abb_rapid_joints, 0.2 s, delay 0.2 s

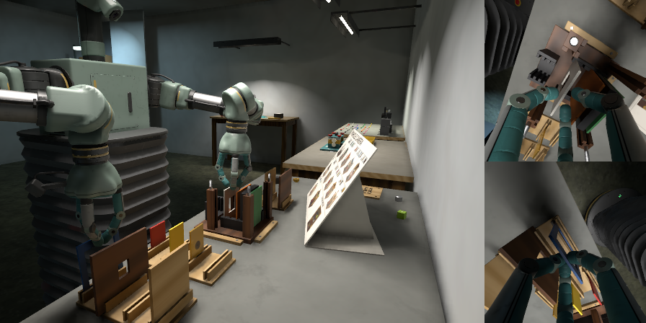R joints 92 66 -101 129 -125 99 92, 373 -307 115, 0 0 -100, -50 86 0, 0, tips 0 -6 146, 9 5 146, -5 3 145. L joints 78 26 -77 106 -139 124 94, 454 83 131, -6 -2 -100, 51 86 -5, 22, tips 0 19 147, 17 -10 147, -16 -9 146. Torso joints 416. Base. Camera 855 -673 387, -43 88 -22, 90 44 1
T_ROB_R: MoveAbsJ [92.2,65.9,-100.7,128.7,-125.4,99.0,92.4], vmax, fine, tool0;
T_ROB_R: g_MoveTo 0.0;
T_ROB_R: Set_thumb [0.0,-6.4,145.6];
T_ROB_R: Set_index [9.4,5.4,146.4];
T_ROB_R: Set_middle [-5.3,2.7,145.4];
T_ROB_L: MoveAbsJ [77.6,26.0,-76.6,105.6,-138.7,124.2,94.1], vmax, fine, tool0;
T_ROB_L: g_MoveTo 21.9;
T_ROB_L: Set_thumb [0.0,18.9,146.8];
T_ROB_L: Set_index [16.7,-9.8,146.6];
T_ROB_L: Set_middle [-16.3,-9.1,146.4];
Set_torso [415.7];
Set_base [0.0,0.0,0.0];

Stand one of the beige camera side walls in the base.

T_ROB_R: MoveAbsJ [98.0,61.7,-96.9,129.3,-120.9,106.0,93.5], vmax, fine, tool0;
T_ROB_R: g_MoveTo 18.8;
T_ROB_R: Set_thumb [0.0,13.0,133.0];
T_ROB_R: Set_index [-16.6,-9.5,125.9];
T_ROB_R: Set_middle [18.0,-10.2,126.1];
T_ROB_L: MoveAbsJ [82.3,30.8,-76.1,105.4,-135.3,126.0,88.8], vmax, fine, tool0;
T_ROB_L: g_MoveTo 28.3;
T_ROB_L: Set_thumb [0.0,21.8,146.8];
T_ROB_L: Set_index [19.7,-10.8,146.6];
T_ROB_L: Set_middle [-19.3,-11.0,146.4];
Set_base [-0.1,0.0,0.0];
